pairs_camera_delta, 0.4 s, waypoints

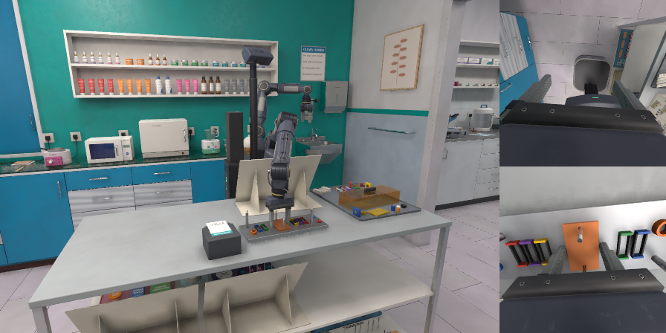R 127 239 1168, 2 97 23, -94 9 -32, 61. L 419 -342 2056, 1 97 23, 26 22 -94, 110. Base. Camera 537, -1 -97 -23

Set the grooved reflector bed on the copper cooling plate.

R: position x=+19 y=-58 z=-11 rotation rx=+0.6 ry=-0.8 rz=+0.3 grip=+40 | L: position x=+0 y=+0 z=+0 rotation rx=-0.1 ry=+0.0 rz=+0.0 | base forward=+0 left=+0 turn_left=+0.0
